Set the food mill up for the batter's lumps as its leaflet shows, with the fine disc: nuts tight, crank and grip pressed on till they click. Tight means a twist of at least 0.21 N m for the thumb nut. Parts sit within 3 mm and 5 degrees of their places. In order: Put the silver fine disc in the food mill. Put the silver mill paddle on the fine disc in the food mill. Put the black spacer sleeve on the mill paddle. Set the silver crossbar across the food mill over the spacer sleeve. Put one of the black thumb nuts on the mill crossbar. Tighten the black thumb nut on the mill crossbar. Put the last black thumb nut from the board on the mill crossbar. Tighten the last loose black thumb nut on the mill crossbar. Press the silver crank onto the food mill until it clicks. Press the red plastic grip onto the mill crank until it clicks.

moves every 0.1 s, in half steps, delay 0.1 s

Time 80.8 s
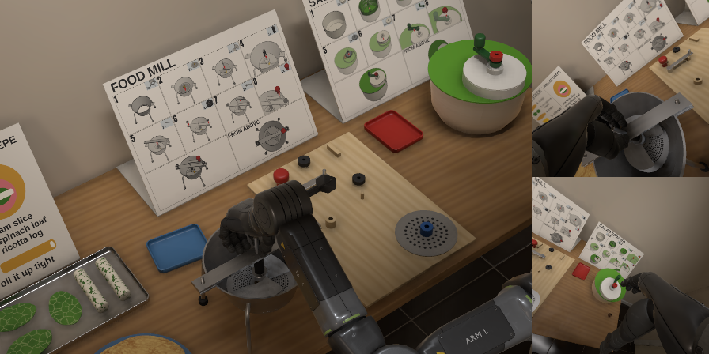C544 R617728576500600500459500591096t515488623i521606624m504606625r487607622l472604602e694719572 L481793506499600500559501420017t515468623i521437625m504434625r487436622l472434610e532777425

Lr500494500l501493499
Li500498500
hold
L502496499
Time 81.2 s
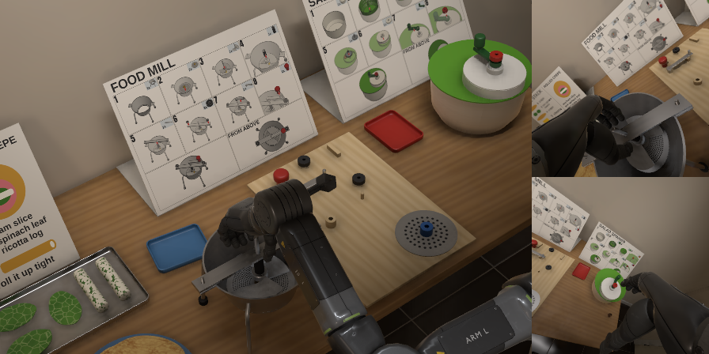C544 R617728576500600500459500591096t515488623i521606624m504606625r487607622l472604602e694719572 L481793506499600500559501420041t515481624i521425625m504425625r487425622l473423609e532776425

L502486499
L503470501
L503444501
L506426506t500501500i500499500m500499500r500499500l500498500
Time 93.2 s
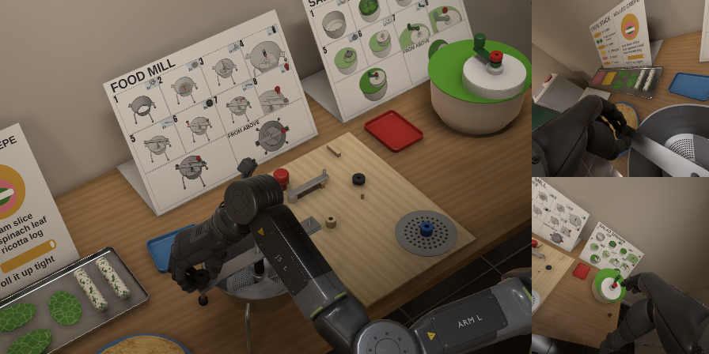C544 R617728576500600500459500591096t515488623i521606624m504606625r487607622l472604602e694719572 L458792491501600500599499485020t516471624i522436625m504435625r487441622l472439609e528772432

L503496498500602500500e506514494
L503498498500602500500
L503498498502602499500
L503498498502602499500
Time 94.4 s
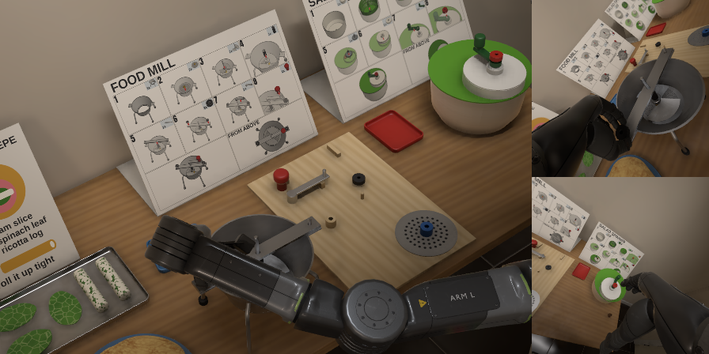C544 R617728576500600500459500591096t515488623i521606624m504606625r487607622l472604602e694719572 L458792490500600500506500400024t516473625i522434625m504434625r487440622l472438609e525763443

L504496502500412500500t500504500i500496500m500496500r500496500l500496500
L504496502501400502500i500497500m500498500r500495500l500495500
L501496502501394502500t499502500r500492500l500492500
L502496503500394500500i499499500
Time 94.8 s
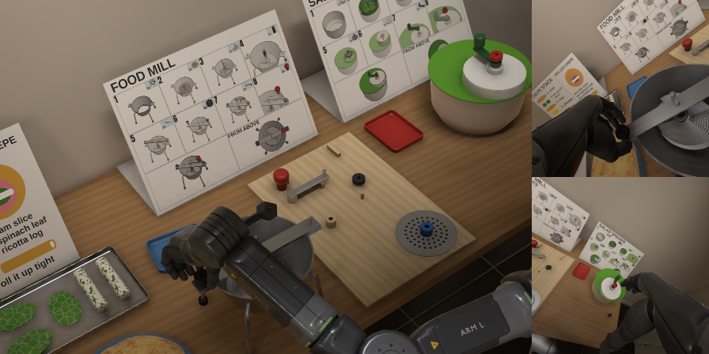C544 R617728576500600500459500591096t515488623i521606624m504606625r487607622l472604602e694719572 L458792490500600500567500426031t516477625i522431625m504430625r487434622l472433609e529774430

L500496504500396500500
L499498503500394500500
L498498501500392500500
L500498500500394500500e477458558
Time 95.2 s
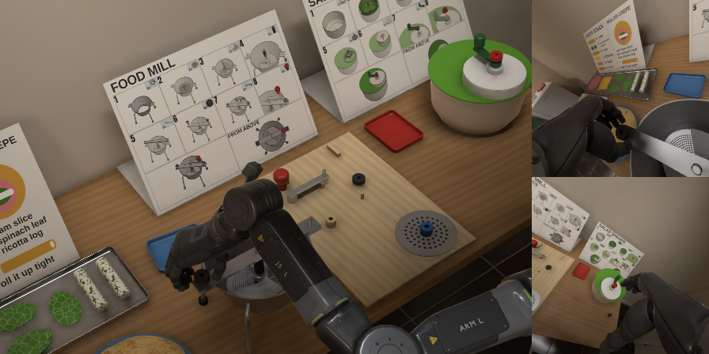C544 R617728576500600500459500591096t515488623i521606624m504606625r487607622l472604602e694719572 L458792491500600500600500495032t515477625i521430625m504430625r487429622l472427609e529773430

Re499496498 L500498500500394500500e479446569
L501498497499394498500
L500494496499392498500
L502498499499396498500
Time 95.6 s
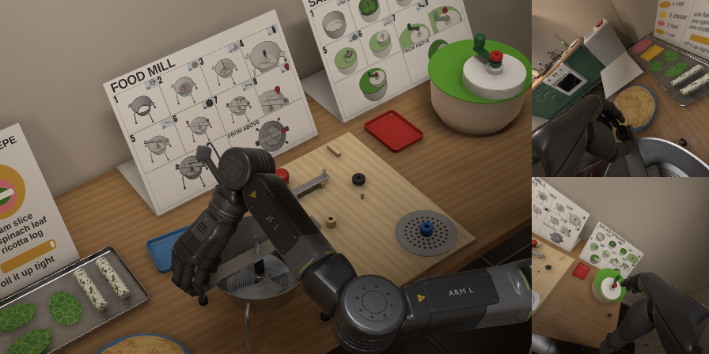C544 R617728576500600500459500591096t515488623i521606624m504606625r487607622l472604602e694719572 L457792490500600501574499568032t515477625i521430625m504430625r487429622l472427609e525763444

L502498499497404499500e498458609
L503498498497410499500t500496500i500501500m500501500r500502500l500502500e507458615
L507492496500434500500t500493500i500505500m500505500r500505500l500505500e510466590
L510492497501462502500t500493500r500505500e509480553
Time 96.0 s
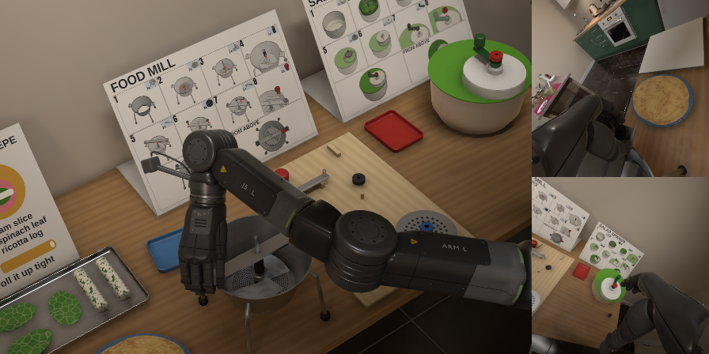C544 R617728576500600500459500591096t515488623i521606624m504606625r487607622l472604602e694719572 L457792490500600500513500599030t515475625i521430625m504431625r487430622l472428609e524753467

L507494496501480502500t500494500i500505500m500505500r500505500l500505500e504490530
L503494498500490500500t500499499i500501500m500505500r500506500l500506500
Lt500496499i500502500m500501500r500505500
Lt501491498i500504499m500501499
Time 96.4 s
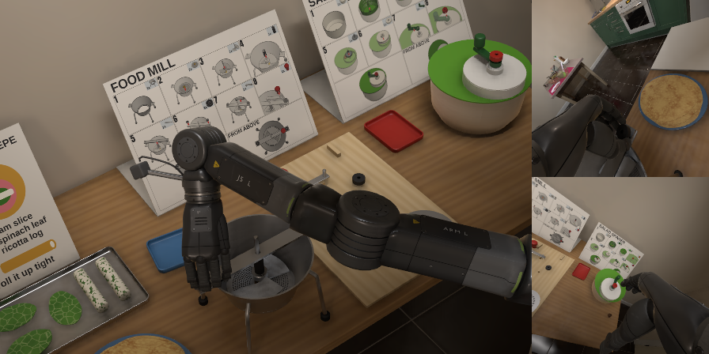C544 R617728576500600500459500591096t515488623i521606624m504606625r487607622l472604602e694718572 L457792490500600500499500600023t515473625i521434626m504436626r487437622l472436609e525750475

L504496500t501485496i500506498
Lt501484496i500507498m500503499
L505496497500502500500
L504496495500524500500i499508498m500504498r500501500
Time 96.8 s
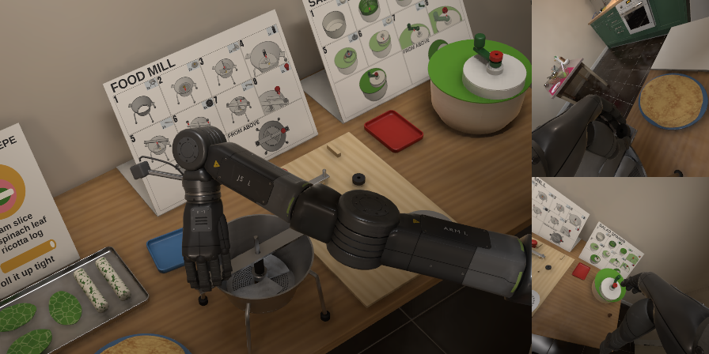C544 R617728576500600500459500591096t515488623i521606624m504606625r487607622l472604602e694719572 L458792490500600500500500600021t515471625i521434625m504435625r487439622l472437609e525751475

L504496495500550500500
L505498497500566500500
L503498498500580500500
L503498498500598500500e498552396
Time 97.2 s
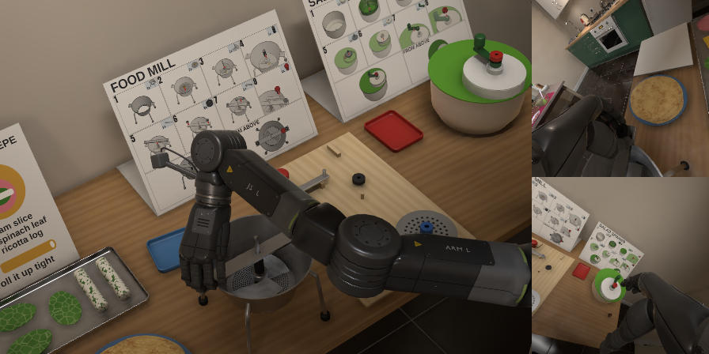C544 R617728576500600500459500591096t515488623i521606624m504606625r487607622l472604602e694719572 L458792490500600500537500593021t516471625i521434625m504436625r487440622l472437609e524751462

L503498498500606500500
L503496498502610499500
L502496499500608500500
L502496499501610502500
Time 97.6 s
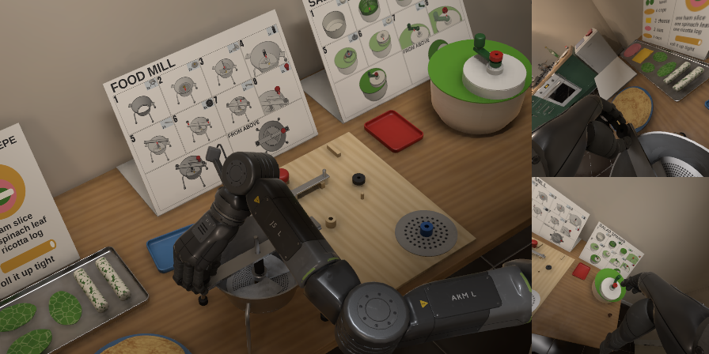C544 R617728576500600500459500591096t515488623i521606624m504606625r487607622l472604602e694719572 L458792490501600500591499540021t516471625i521434626m503436625r487440622l472437609e526763441

L503496498501610502500
L502496499501608502500
L502498499500608500500
L502498499502608499500
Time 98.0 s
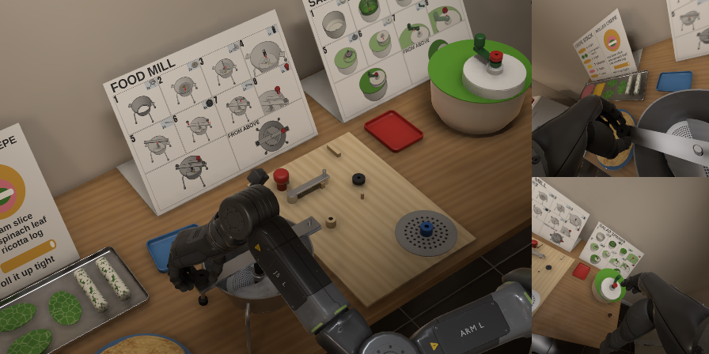C544 R617728576500600500459500591096t515488623i521606624m504606625r487607622l472604602e694719572 L458792490500600499592499461021t516471625i521434626m503435625r487440622l472437609e529775430

L502496499502606499500
L502496499501604502500t499486496m501503500
L503496501501596502500
L503498501501582502500
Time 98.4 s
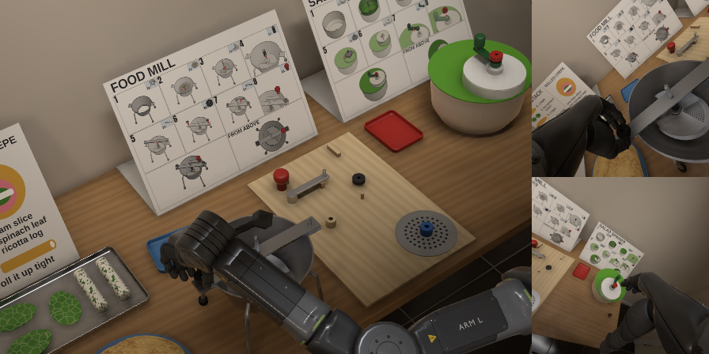C544 R617728576500600500459500591096t515488623i521606624m504606625r487607622l472604602e694719572 L458792490500600500538499408021t515470625i521434626m504435625r487440622l472437609e528772432

L503498501500574500500t500487496
L503496501500554500500t500494498i500504499m500502499
L504496502501528502500t501500500i500499500m500500499
L504496500501492502500t500501500m500499500r500499500l500499500
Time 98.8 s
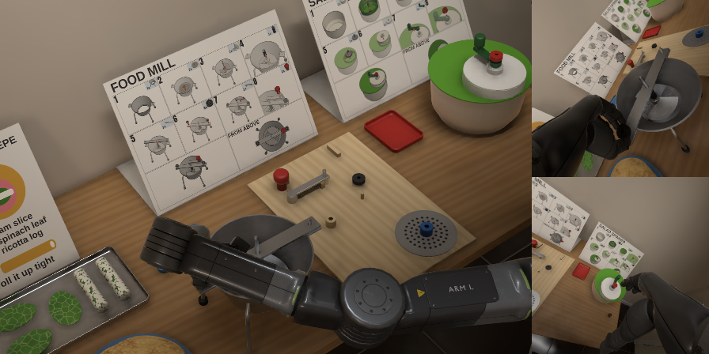C544 R617728576500600500459500591096t515488623i521606624m504606625r487607622l472604602e694719572 L458792490500600500493500400022t515472625i521434625m504436625r487440622l472437609e525761446

L503498498498458501500i500497500m500497500r500498500l500498500
L503498498500438500500t500501500i500497500m500497501r500497500l500497500
L504496500500424500500t500502500i500496500m500496500r500496500l500496500
L504496500500408500500t500505499r500490500l500491500
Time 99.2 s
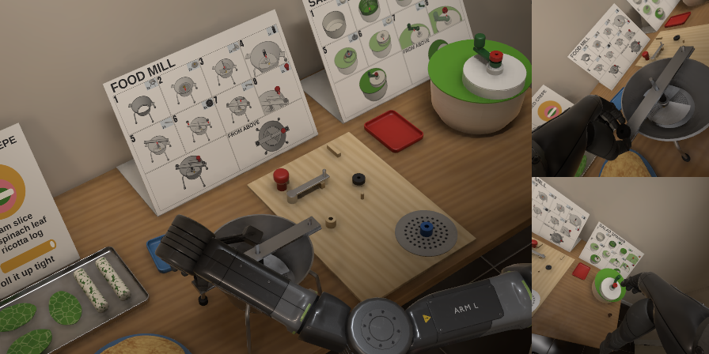C544 R617728576500600500459500591096t515488623i521606624m504606625r487607622l472604602e694719572 L458792490500600499525499403027t515474625i521431626m504433625r487438622l472435609e526766438

L503496501501398502500t500503500i500499500e518548464
L503496501501394502500t500502500m500499500
L503496501501396502500i500501500
L503496501500394500500
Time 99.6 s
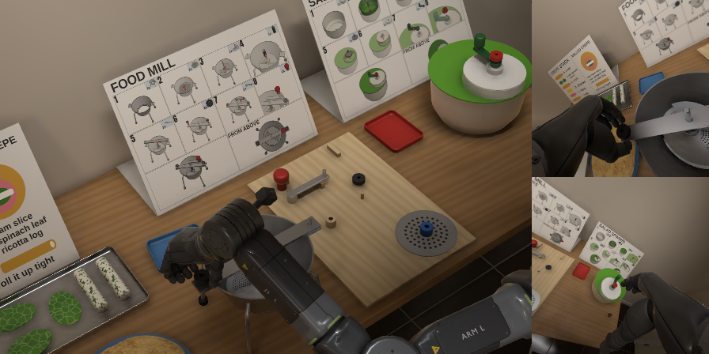C544 R617728576500600500459500591096t515488623i521606624m504606625r487607622l472604602e694719572 L458792490500600500584500446033t515477625i521429626m504430625r487429622l472427609e530776429

L501498502500394500500
L501498502500396500500l501500500
L503498501500394500500t500499500e481448558
L502498499499392498500
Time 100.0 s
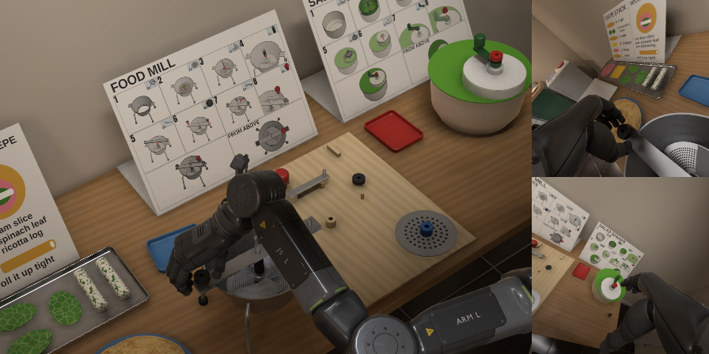C544 R617728576500600500459500591096t515488623i521606624m504606625r487607622l472604602e694719572 L458792490500600501598500521032t515477625i521430626m504430625r487429622l472427609e528771433

L502498499499394498500e483438585
L502500499499394498500
L502494499498398501500
L504498500497402499500e500458612
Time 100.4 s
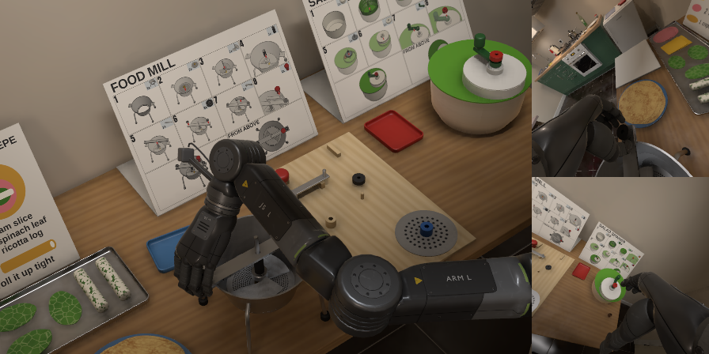C544 R617728576500600500459500591096t515488623i521606624m504606625r487607622l472604602e694719572 L458792490500600501554499584032t515477625i521430626m504430625r487429622l473427609e524759450

L504498500499416498500t500495500i500505500m500504500r500504500l500503500e507458612
L503492498501442502500t500494500i500506500m500505500r500505500l500504500
L503494498501468502500t500494500i500506500r500505500l500504500e508490551
L505496497500486500500t500494499i500501499m500505500r500505500l500505500
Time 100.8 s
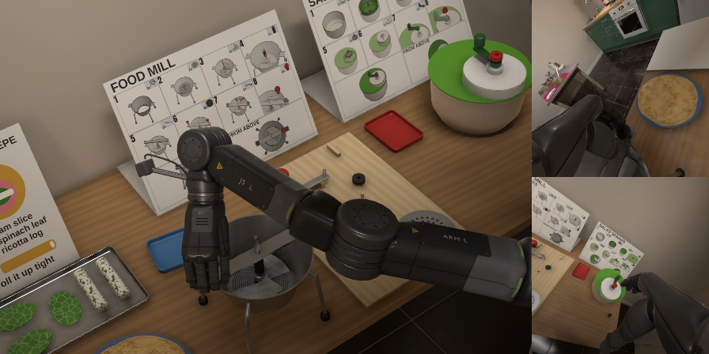C544 R617728576500600500459500591096t515488623i521606624m504606625r487607622l472604602e694719572 L458792490500600500504500600024t515473625i521433626m504434625r487433622l473430609e524752471

L503496498500494500500t500499499m500505500r500505500l500505500
Lm500505500r500505500l500505500
Lt501493499i500504500m500500499r500504500l500505500
Lt502487497i500506499m500500499
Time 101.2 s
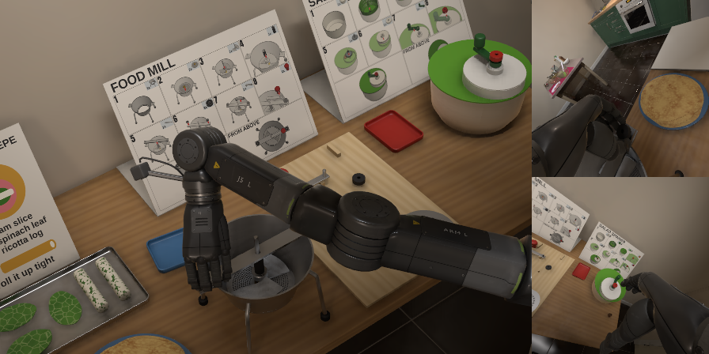C544 R617728576500600500459500591096t515488623i521606624m504606625r487607622l472604602e694719572 L458792490500600500499500600023t514473625i521434625m504437626r487438622l473436609e525751475

Li500506499
L503496498498508501500m500502499
L502496496498536501500t501490498
L502498496500560500500
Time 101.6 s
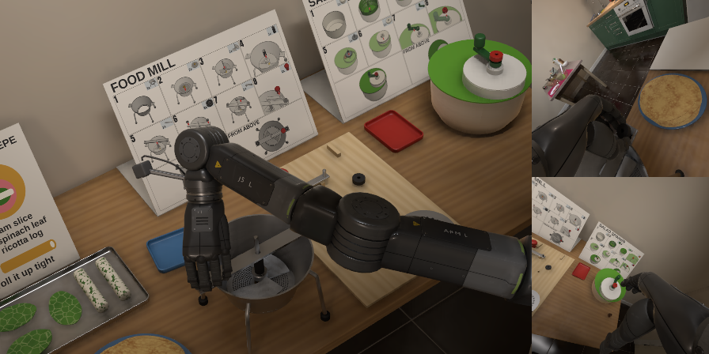C544 R617728576500600500459500591096t515488623i521606624m504606625r487607622l472604602e694719572 L458792490500600499505501600021t515471624i521434626m504436625r487440622l473438609e525751474

L502498496502574499500t501489497i500507498
L503498498502590499500t501487496i500507498m500503499
L503498498500602500500t501486496i500508498
L502498499501608502500t501486496i499508498
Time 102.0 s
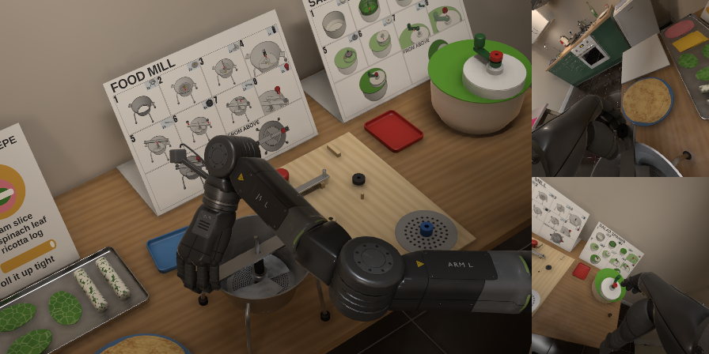C544 R617728576500600500459500591096t515488623i521606624m504606625r487607622l472604602e694719572 L458792490500600500553500585021t515471624i521434625m504436625r487440622l473438609e524753454

L502496499501608502500
L502496499500608500500
L502496499500608500500
L502496499500608500500
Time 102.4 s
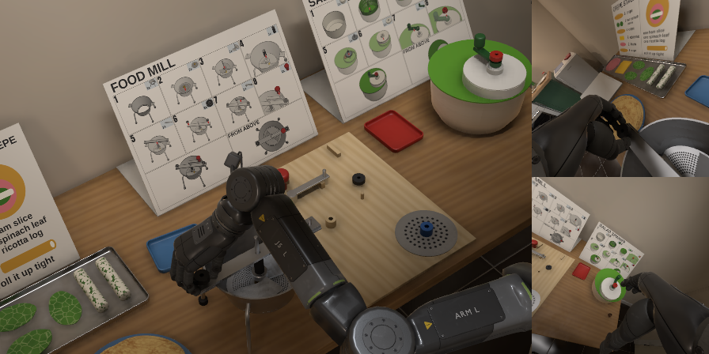C544 R617728576500600500459500591096t515488623i521606624m504606625r487607622l472604602e694719572 L458792490500600499599500511021t515471624i521434625m503436625r487440622l473438609e527769435

L502498499500608500500e514530468
L502498499500606500500
L502496499501608502500
L502496499503608501500
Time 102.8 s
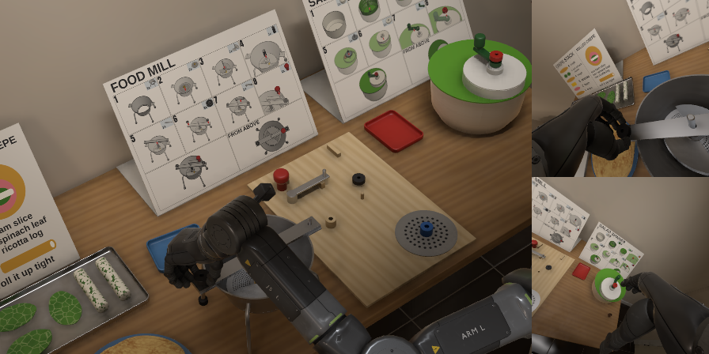C544 R617728575500600500459500591096t515488623i521606624m504606625r487607622l472604602e694719572 L458792490500600499577499436020t515471624i521434625m503436625r487440622l473438609e530776429

L503496501500600500500
L503498501500588500500
L504498500500578500500
L504496500501568502500t500491498i500507499m501502500
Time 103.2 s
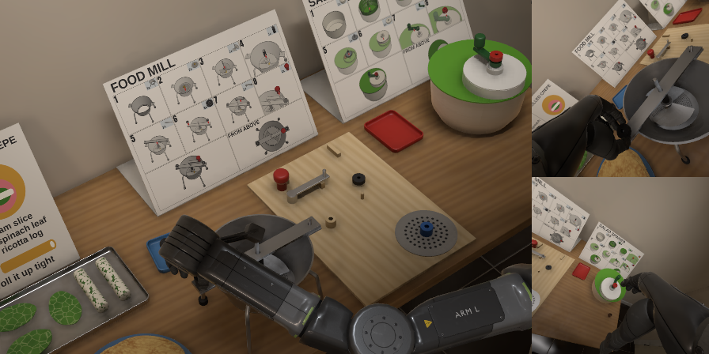C544 R617728576500600500459500591096t515488623i521606624m504606625r487607622l472604602e694719572 L458792490501600500518500402020t515471624i521434625m503436625r487440622l473438609e527767436

L503496501501542502500t500497500i500502500m500501500
L504496500500510500500t500501500i500499500m500499500r500499500l500499500
L505498497498474501500t500501500i500498500r500498500l500498500
L503498498498446501500t500501500i500497500m500497500r500497500l500497500
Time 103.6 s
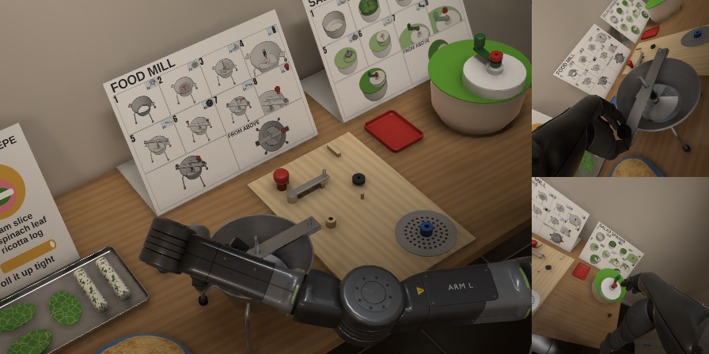C544 R617728576500600500459500591096t515488623i521606624m504606625r487607622l472604602e694719572 L458792490500600500496500400023t515473625i521433626m503436625r487440622l473438610e524760446

L503496498500430500500t501502500i500497500m500497500r500497500l500497500
L504496500500416500500t501503500i500496500m500496500r500496500l500496500
L504498500501404502500t500503500i500499500r500493500l500493500
L503496501501396502500m500497500r500493500l500492500e516540472
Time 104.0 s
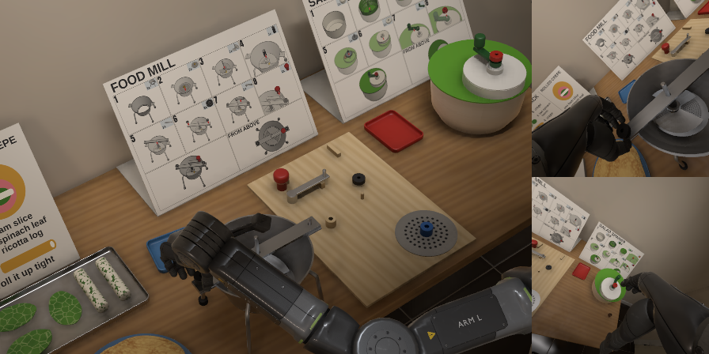C544 R617728576500600500459500591096t515488623i521606624m504606625r487607622l472604602e694719572 L458792490500600499550499413030t515475625i521429626m503432625r487435622l472434610e528771433

L503496501501394502500
L502496503501394502500l500498500
L503498501500394500500
L503498501502396499500
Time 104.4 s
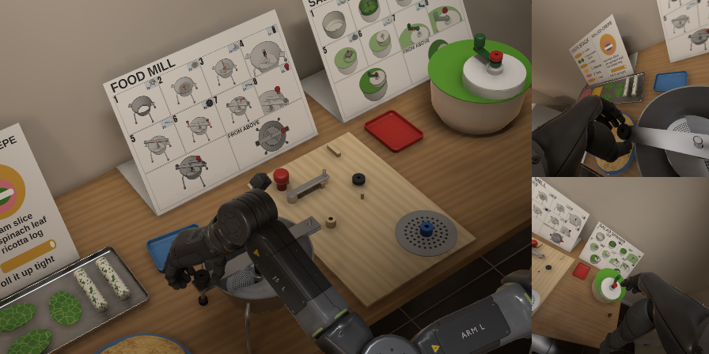C544 R617728576500600500459500591096t515488623i521606624m504606625r487607622l472604602e694719572 L458792490500600500596500473032t515476625i521430626m503430625r487429622l472427610e530776429

L503498501500394500500
L501498502499394498500e480442568
L501498502499396498500
L502496499499394498500e485438591
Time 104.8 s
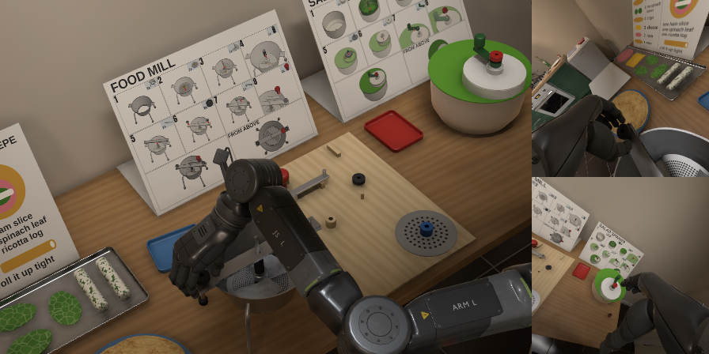C544 R617728576500600500459500591096t515488623i521606624m504606625r487607622l472604602e694719572 L458792490500600501588500548032t515476625i521430626m503430625r487429622l472427610e526767438

L504498500499394498500
L503494501498400501500
L504498500497406499500t500497499i500503499m501501500r500502500e504462615
L504496500500430500500t500493499i500507499m501505500r500506500l500504500e510464594
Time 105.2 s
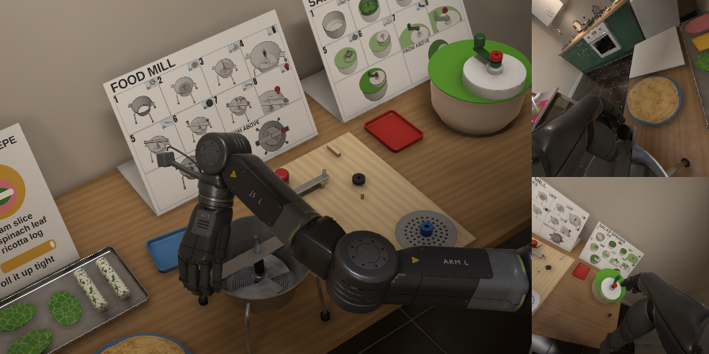C544 R617728576500600500459500591096t515488623i521606624m504606625r487607622l472604602e694719572 L458792490500600500529500596032t515476625i521430626m503430625r487429622l472427610e523756459

L503492498501458502500t500494500i500506500
L502496496500478500500i500499500m500505500r500506500l500505500
L502496496500490500500t500502500m500505500r500506500l500505500
L503496498m500505500r500506500l500506500
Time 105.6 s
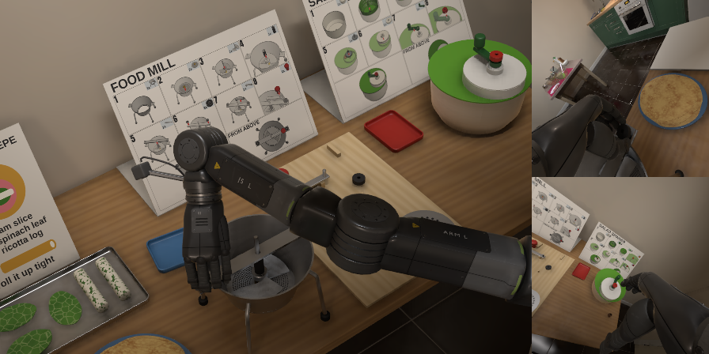C544 R617728576500600500459500591096t515488623i521606624m504606625r487607622l472604602e694719572 L458792490500600500500500600024t514473625i521433626m504435625r487436622l472432610e525752474

L503498498t501496499i500502500m500500499r500502500
Lt501491498i500505499m500500499
hold
Lt501493499m500502500
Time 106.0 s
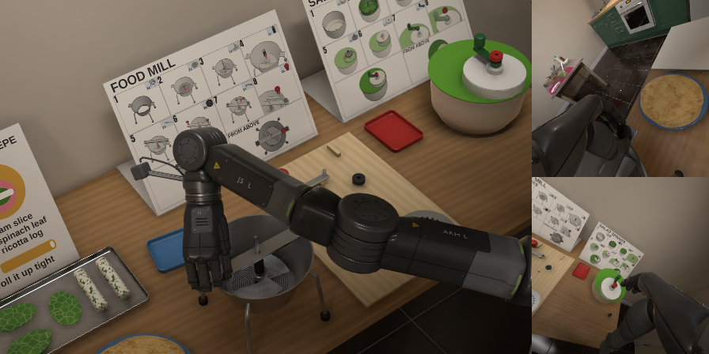C544 R617728576500600500459500591096t515488623i521606624m504606625r487607622l472604602e694719572 L458792490500600500499500600023t514472624i521434625m504435625r487440622l472437610e525752474

L502496496500520500500t501493499m500503499e500490469
L502496496500550500500t501492498i500504499
L503498498500568500500t501490498i500505499
L503498498500584500500t501489497
